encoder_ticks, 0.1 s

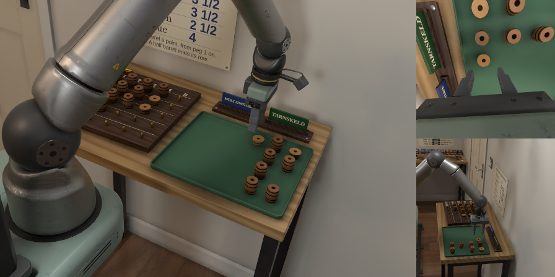R joints 31 38 11 99 -9 45 -108, 532 -206 930, -1 1 -100, -100 -4 1, 46. Torso joints 557. Base. Camera -352 -443 1526, 75 31 -59, 44 -89 9
2400,2475,2173,3177,1942,2557,824,46,557,0,0,2048

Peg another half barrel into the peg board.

2408,2495,2170,3160,1938,2553,814,46,557,0,0,2048
